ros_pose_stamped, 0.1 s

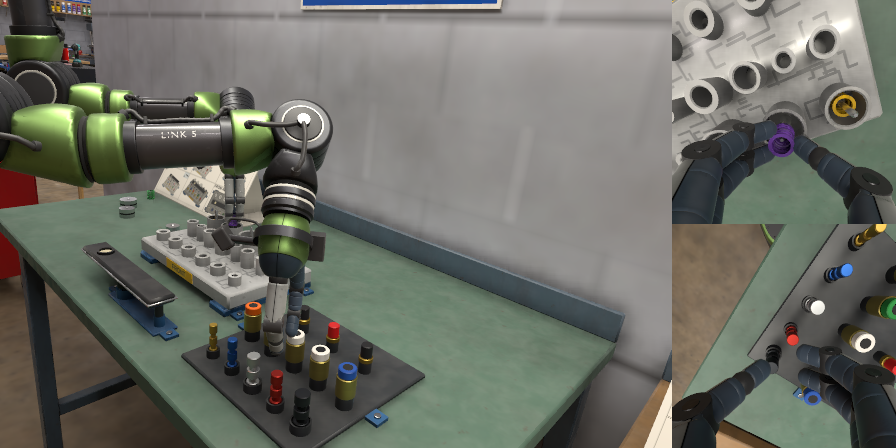R 478 -282 121, 0 0 -100, 30 96 0, 23, tips 0 -20 145, 12 19 146, -12 19 146. L 439 262 97, 2 -7 -100, -7 99 -7, 13, tips 0 16 145, 12 -15 147, -12 -14 147. Base. Camera 400 -798 440, 24 92 -32, 97 -23 9
right_pose: {position: {x: 0.4779, y: -0.2823, z: 0.1211}, orientation: {x: 0.150, y: 0.989, z: 0.002, w: 0.002}}
right_gripper: {position: 0.0226}
right_thumb: {thumb_x: 0.0000, thumb_y: -0.0204, thumb_z: 0.1452}
right_index: {index_x: 0.0115, index_y: 0.0193, index_z: 0.1464}
right_middle: {middle_x: -0.0115, middle_y: 0.0193, middle_z: 0.1464}
left_pose: {position: {x: 0.4388, y: 0.2621, z: 0.0968}, orientation: {x: -0.037, y: 0.999, z: -0.036, w: 0.007}}
left_gripper: {position: 0.0132}
left_thumb: {thumb_x: 0.0000, thumb_y: 0.0157, thumb_z: 0.1450}
left_index: {index_x: 0.0115, index_y: -0.0149, index_z: 0.1468}
left_middle: {middle_x: -0.0115, middle_y: -0.0144, middle_z: 0.1468}
base: {forward: 0.0000, left: 0.0000, turn_left: 0.000}

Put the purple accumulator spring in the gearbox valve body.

right_pose: {position: {x: 0.4780, y: -0.2824, z: 0.1210}, orientation: {x: 0.150, y: 0.989, z: 0.002, w: 0.002}}
right_gripper: {position: 0.0228}
right_thumb: {thumb_x: 0.0000, thumb_y: -0.0207, thumb_z: 0.1453}
right_index: {index_x: 0.0115, index_y: 0.0197, index_z: 0.1465}
right_middle: {middle_x: -0.0115, middle_y: 0.0197, middle_z: 0.1465}
left_pose: {position: {x: 0.4384, y: 0.2619, z: 0.0892}, orientation: {x: -0.037, y: 0.999, z: -0.036, w: 0.007}}
left_gripper: {position: 0.0001}
left_thumb: {thumb_x: 0.0000, thumb_y: 0.0077, thumb_z: 0.1430}
left_index: {index_x: 0.0115, index_y: -0.0069, index_z: 0.1438}
left_middle: {middle_x: -0.0115, middle_y: -0.0074, middle_z: 0.1438}
